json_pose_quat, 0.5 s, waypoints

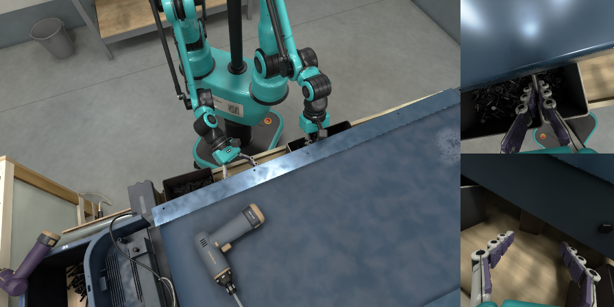R 470 284 78, 39 82 -42, 92 -37 12, 94. L 267 437 91, 24 24 -94, 71 -71 0, 5. Camera 749 404 936, -37 -24 -90, -44 90 -6
{"right": {"position": [0.470, 0.284, 0.078], "rotation": [0.258, -0.678, -0.499, -0.474], "gripper": 0.094}, "left": {"position": [0.267, 0.437, 0.091], "rotation": [0.065, -0.909, -0.378, -0.162], "gripper": 0.005}}

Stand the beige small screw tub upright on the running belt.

{"right": {"position": [0.474, 0.332, 0.062], "rotation": [0.318, -0.678, -0.449, -0.486]}, "left": {"position": [0.266, 0.438, 0.091], "rotation": [0.067, -0.909, -0.379, -0.160], "gripper": 0.000}}
